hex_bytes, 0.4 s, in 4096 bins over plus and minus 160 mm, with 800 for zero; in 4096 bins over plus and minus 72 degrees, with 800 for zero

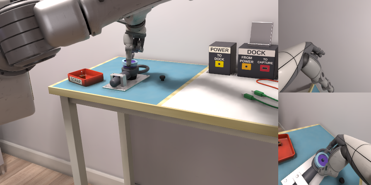R -53 309 1141, -17 99 3, 17 0 99, 32, tips 13 16 134, 16 82 135, 7 48 68, -11 47 60. L -459 78 1394, 99 -4 10, 9 -17 -98, 104, tips 9 10 133, 25 -112 135, 6 -113 135, -11 -113 131. Base. Camera 1185, -2 36 93, 100 7 0

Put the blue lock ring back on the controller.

8137FD81E80573C800D51800800800800800800800800800800800800801803804800800800000800800800800800800800800800800800800800800800
